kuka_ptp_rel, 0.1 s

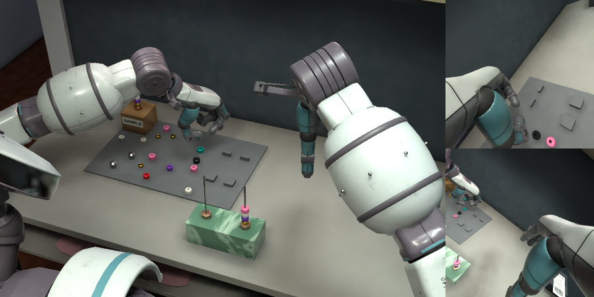R joints 97 78 -22 125 -99 97 -140, 590 -403 306, 0 0 -100, 100 0 0, 119, tips 21 -14 152, 30 130 154, 6 130 155. L joints 111 21 -67 87 61 -70 21, 862 -99 75, 1 -2 -100, -76 65 -2, 9, tips 24 -38 133, 26 -79 135, 9 -54 92. Torso joints 271. Base. Camera -407 -519 1071, 76 22 -61, 26 -96 -3

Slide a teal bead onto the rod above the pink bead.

R: PTP_REL {A1 -0.03, A2 0.06, A3 0.03, A4 0.01, A5 0.04, A6 -0.05, A7 0.00}
L: PTP_REL {A1 -0.78, A2 0.18, A3 0.01, A4 -0.97, A5 -0.12, A6 0.99, A7 -1.17}
L: GRIP(8.4)
